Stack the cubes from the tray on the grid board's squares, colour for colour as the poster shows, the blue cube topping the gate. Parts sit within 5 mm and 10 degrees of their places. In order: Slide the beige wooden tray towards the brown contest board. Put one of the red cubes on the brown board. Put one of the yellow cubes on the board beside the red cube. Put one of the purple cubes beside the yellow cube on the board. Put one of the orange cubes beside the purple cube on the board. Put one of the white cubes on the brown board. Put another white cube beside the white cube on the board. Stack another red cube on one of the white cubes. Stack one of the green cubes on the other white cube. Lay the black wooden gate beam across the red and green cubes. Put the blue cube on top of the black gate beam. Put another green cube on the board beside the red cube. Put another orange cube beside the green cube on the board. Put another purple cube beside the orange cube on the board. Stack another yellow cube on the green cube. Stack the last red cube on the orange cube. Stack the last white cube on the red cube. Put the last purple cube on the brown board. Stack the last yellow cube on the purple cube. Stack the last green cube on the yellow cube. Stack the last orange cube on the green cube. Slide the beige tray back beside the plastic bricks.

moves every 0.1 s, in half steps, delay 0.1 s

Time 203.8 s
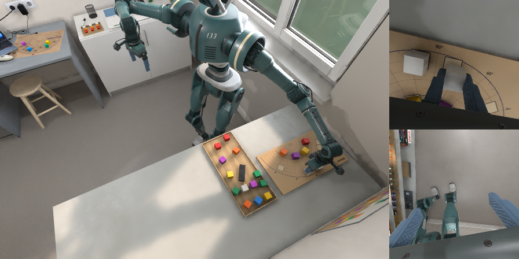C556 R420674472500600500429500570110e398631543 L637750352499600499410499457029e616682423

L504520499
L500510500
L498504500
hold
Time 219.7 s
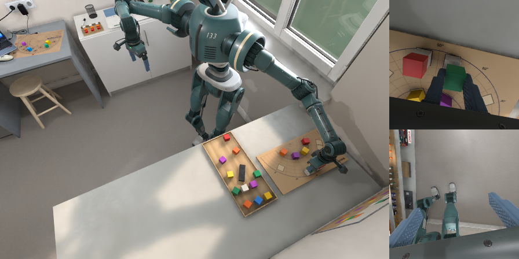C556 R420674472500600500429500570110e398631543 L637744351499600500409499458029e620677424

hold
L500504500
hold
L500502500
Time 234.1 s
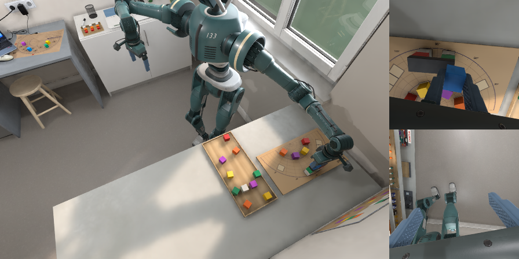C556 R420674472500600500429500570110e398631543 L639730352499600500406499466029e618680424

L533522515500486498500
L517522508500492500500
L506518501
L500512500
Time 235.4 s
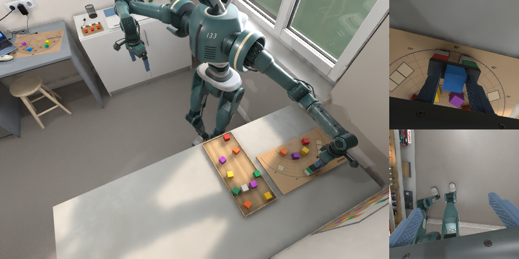C556 R420674472500600500429500570110e398631543 L645735355500600500410500457042e617681425

hold
L500482500
L498462500
L488442498
L473434498
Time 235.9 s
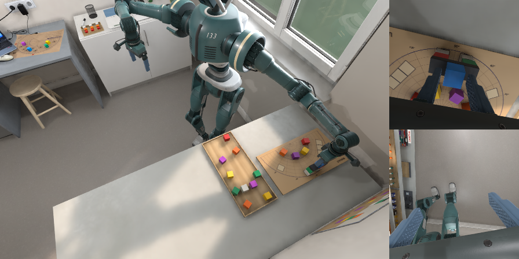C556 R420674472499600500429500570110e398631543 L644730355500600499410500457042e618680426

L443456494500502500500
L414488493500504500500
L400512493502504502500e487522506
L398522493502504502500e486522502
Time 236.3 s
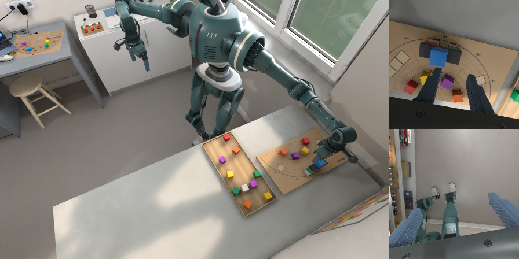C556 R420674472499600500429500570110e398631543 L631723354501600499409500459042e617682427

L400526493
L400528493500504502500
L400532493
L402534492500504500500
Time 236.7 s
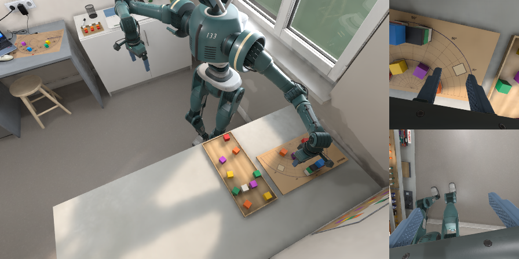C556 R420674472499600500429500570110e398631543 L609728352501600500408501461042e613688426

L404534492
L404534492498504502500
L406536492
L408540491500504502500
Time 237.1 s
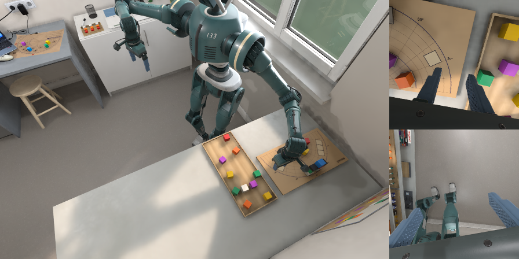C556 R420674472499600500429500570110e398631543 L592735351501600500407501463042e609692423

L418540494
L433538496500502500500
L457534498
L477526497
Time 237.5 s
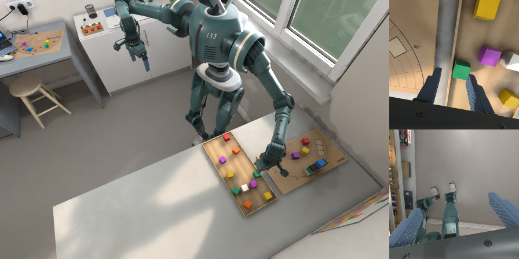C556 R420674472499600500429500570110e398631543 L573744349501600500406501465042e601697418

L492514499
L498504500
hold
L500500500
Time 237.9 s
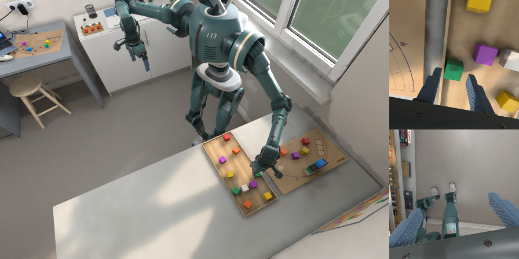C556 R420674472499600500429500570110e398631543 L571747349501600500406501465042e600697418

L500502500
L500510500
L502518500500498500500
L502528500
L500534500
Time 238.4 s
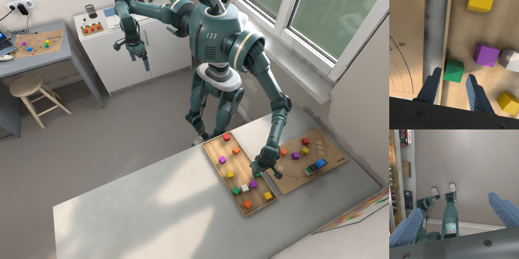C556 R420674472500600500429500570110e398631543 L571750349501600500407501464042e599698419

L500528500
L500516500
hold
hold
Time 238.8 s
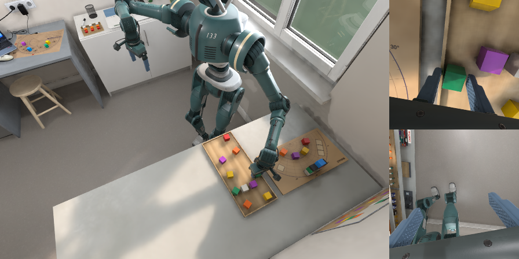C556 R420674472499600500429500570110e398631543 L571755349501600500407501464042e598699419

L500500500500498500479
hold
hold
hold
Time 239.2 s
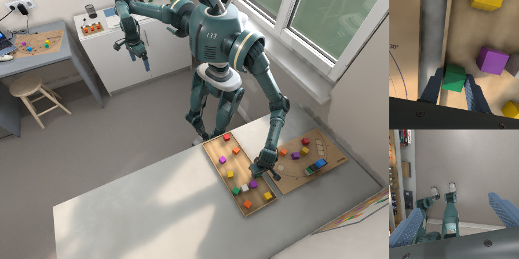C556 R420674472499600500429500570110e398631543 L571755349501600500407501463030e598699419

hold
hold
L500484500e510490499
L507466503500502500490
L533456515500506500500
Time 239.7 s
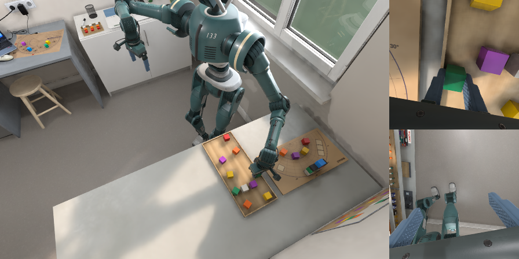C556 R420674472499600500429500570110e398631543 L571754349501600500407501463029e599699419

L559456530500510502500
L581464539500512502500
L590476545500514500500
L594484547500516498500
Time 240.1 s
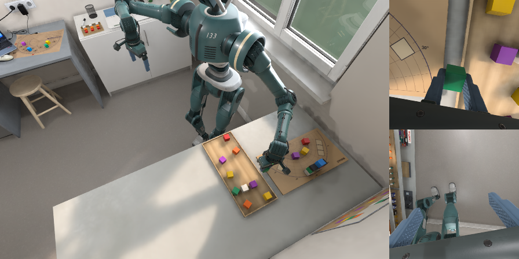C556 R420674472500600500429500570110e398631543 L585744356500600500404500471029e609693429

L596488546500516498500
L596492546502514500500
L596494548502514500500
L596494546500514498500
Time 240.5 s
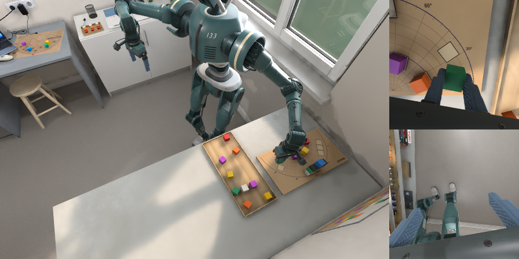C556 R420674472500600500429500570110e398631543 L605742366500600500402500482029e616687442

L596496546500516498500
L596498546500516500500
L596498546500514500500e500496540
L594500549500514500500e493506533
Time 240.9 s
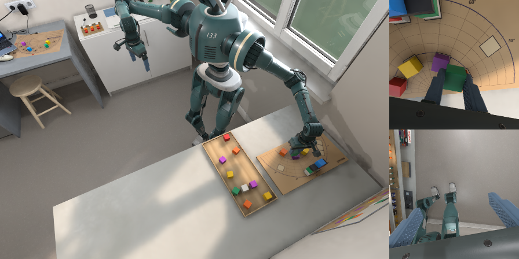C556 R420674472500600500429500570110e398631543 L623741374500600499400500492029e619683450

L594502549500516498500e490510526
L596506546502516498500e496502517
L594510547502516498500e495506507
L592514545500514498500e500500502
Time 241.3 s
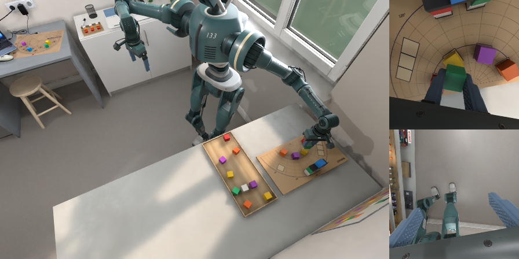C556 R420674472500600500429500570110e398631543 L644741385500600500400500503029e618684456

L587518544500514500500e506490499
L577524539500512500500
L561532529500510498500
L541536518500506498500
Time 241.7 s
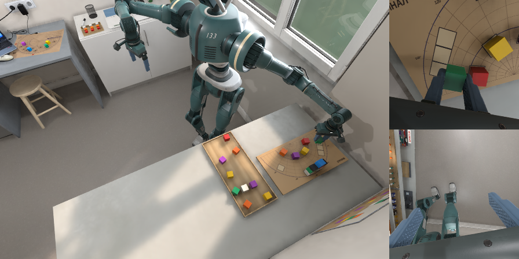C556 R420674472500600500429500570110e398631543 L663746395499600499401499514029e619683454

L524538511500504498500
L511532504
L502522502
L500510498
